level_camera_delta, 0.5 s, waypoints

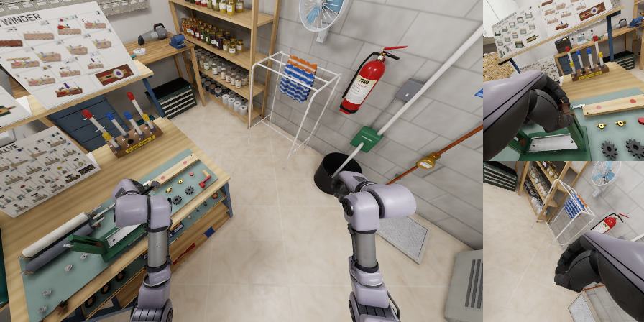R 357 560 257, 2 100 5, 14 -5 99, 16, tips 15 31 124, 22 63 125, 5 62 125, -11 40 66, -27 38 59. L -384 572 266, -7 93 36, 85 25 -46, 23, tips 15 -28 124, 22 -66 125, 5 -67 125, -12 -43 56, -28 -40 51. Base. Head 0 55. Camera 852, 0 82 57, 100 0 0

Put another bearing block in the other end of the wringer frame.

R500500500t500500500i500500500m500501501r500500500l500500500 L488505504516459494485t501491498i500506498m500503499r500500500l500500500 B500500500
